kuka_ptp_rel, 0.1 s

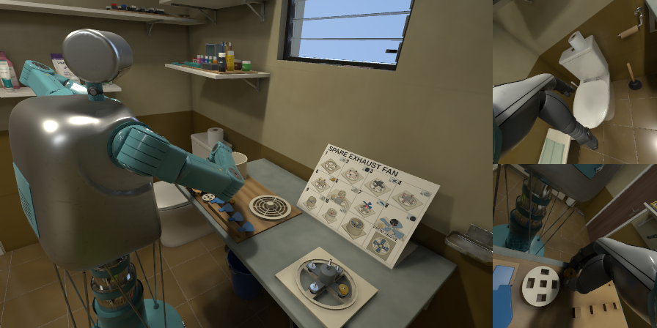R joints 60 8 -66 72 87 -88 -82, 404 16 23, 0 0 -100, -73 68 0, 18, tips 15 29 124, 24 63 125, 7 61 125. L joints 28 112 -45 136 45 -48 86, 366 446 157, 0 0 -100, -91 -42 0, 96, tips 15 12 123, 21 -106 124, 4 -106 125. Torso joints 316. Base. Camera -194 -767 627, 69 59 -42, 66 -75 4

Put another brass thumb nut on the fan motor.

R: PTP_REL {A1 0.53, A2 0.25, A3 0.41, A4 1.14, A5 0.39, A6 -0.69, A7 1.10}
R: GRIP(2.8)
R: SET_thumb({thumb_x 0.0, thumb_y 1.0, thumb_z -0.5})
